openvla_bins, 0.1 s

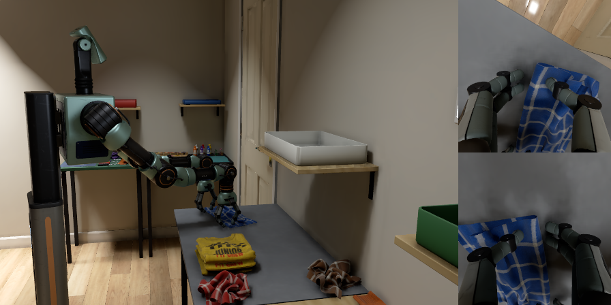R -6 313 1818, 3 98 21, -93 10 -35, 32, tips 0 -25 145, 12 24 147, -12 24 147. L -110 276 2014, 4 98 19, 81 -14 56, 32, tips 0 25 146, 12 -24 146, -12 -23 146. Base. Camera 1413, 1 -98 -18

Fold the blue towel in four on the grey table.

128 129 128 128 128 128 65 128 128 128 128 128 128 128 128 128 128 128 128 128 128 128 65 128 128 128 128 128 128 128 128 128 128 128 128
